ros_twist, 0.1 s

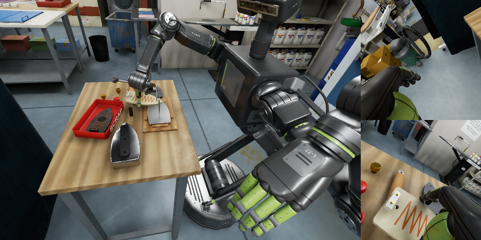R 471 -169 901, 4 -19 -98, -25 -95 18, 96, tips 15 -10 124, 24 103 125, 6 103 125, -10 40 66, -21 39 60. L 270 480 1099, 1 0 -100, -97 -26 -1, 96, tips 15 12 123, 21 -106 124, 4 -106 125, -13 -107 122, -28 -104 102. Base. Camera 462 596 1406, -20 -73 -65, -98 20 6

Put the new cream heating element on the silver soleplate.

right_twist: {linear: {x: 0.000, y: 0.000, z: 0.000}, angular: {x: 0.00, y: 0.00, z: 0.00}}
right_gripper: {position: 0.075}
right_thumb: {thumb_x: 0.000, thumb_y: 0.065, thumb_z: -0.001}
right_index: {index_x: 0.000, index_y: -0.055, index_z: -0.001}
right_middle: {middle_x: 0.000, middle_y: -0.061, middle_z: 0.000}
right_ring: {ring_x: 0.000, ring_y: 0.000, ring_z: 0.000}
right_little: {little_x: 0.000, little_y: 0.000, little_z: 0.000}
left_twist: {linear: {x: 0.000, y: 0.000, z: 0.000}, angular: {x: 0.00, y: 0.00, z: 0.00}}
left_gripper: {position: 0.096}
left_thumb: {thumb_x: 0.000, thumb_y: 0.000, thumb_z: 0.000}
left_index: {index_x: 0.000, index_y: 0.000, index_z: 0.000}
left_middle: {middle_x: 0.000, middle_y: 0.000, middle_z: 0.000}
left_ring: {ring_x: 0.000, ring_y: 0.000, ring_z: 0.000}
left_little: {little_x: 0.000, little_y: 0.000, little_z: 0.000}
cmd_vel: {linear: {x: 0.000, y: 0.000}, angular: {z: 0.00}}
